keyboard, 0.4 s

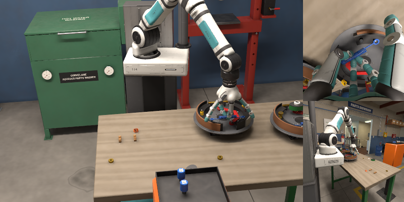R 302 905 1495, 0 100 -2, -9 2 100, 9, tips 0 -13 146, 102 -33 138, 8 10 146, -7 10 146, -101 -33 138. Base. Camera 1006, -2 48 88, 100 4 0

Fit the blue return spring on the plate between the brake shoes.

> f6 x9
